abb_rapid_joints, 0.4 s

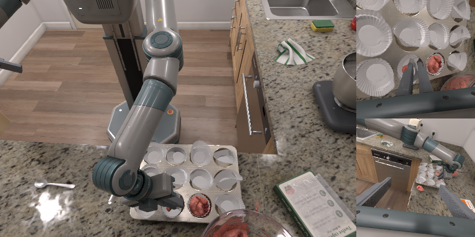R joints 61 32 -33 94 -68 83 -45, 616 -71 319, -11 89 -44, 99 14 4, 128. L joints 80 16 -91 33 -115 92 -152, 799 369 35, -7 43 -90, -15 89 44, 12. Torso joints 796. Camera 984 425 693, -60 -9 -80, -9 99 -5
T_ROB_R: MoveAbsJ [60.6,32.5,-33.5,94.3,-68.3,83.4,-45.3], vmax, fine, tool0;
T_ROB_R: g_MoveTo 128.0;
T_ROB_L: MoveAbsJ [80.3,15.8,-90.8,32.7,-115.2,92.1,-151.9], vmax, fine, tool0;
T_ROB_L: g_MoveTo 12.4;
Set_torso [795.7];

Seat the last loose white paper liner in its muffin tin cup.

T_ROB_R: MoveAbsJ [60.6,32.5,-33.5,94.4,-68.3,83.4,-45.2], vmax, fine, tool0;
T_ROB_L: MoveAbsJ [82.6,24.3,-87.2,47.8,-111.6,94.7,-146.1], vmax, fine, tool0;
